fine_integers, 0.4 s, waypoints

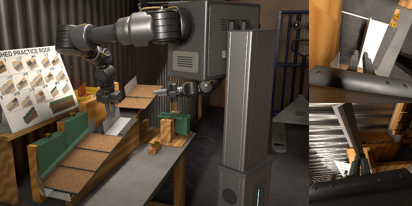R 571 -191 282, 71 70 -8, 8 -20 -98, 6. L 517 161 239, 9 -18 -98, -90 -44 -1, 14. Base. Camera -683 1040 652, 70 -68 -24, -70 -71 -1
57112,-19143,28187,-16327,5001,-7496,555,51705,16146,23894,25646,-16061,2693,1371,0,0,0

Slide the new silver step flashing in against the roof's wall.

57058,-19135,28351,-16193,4938,-7563,7,49518,15742,25982,27015,-16502,4387,1371,-6,0,-3
